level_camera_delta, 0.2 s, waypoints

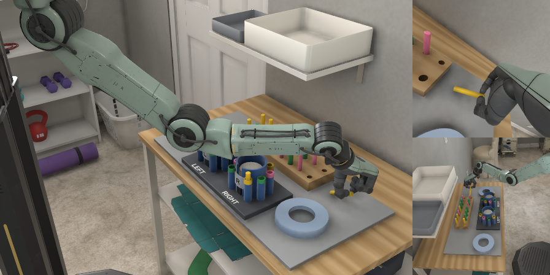R 375 804 1028, 0 100 0, 90 0 44, 1, tips 22 41 128, 24 68 130, 8 54 78, -14 51 69. Base. Camera 857, -2 51 86, 100 4 0

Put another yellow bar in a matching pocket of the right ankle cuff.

R497491507500500500499t500503499i500497499m500500501r500500500
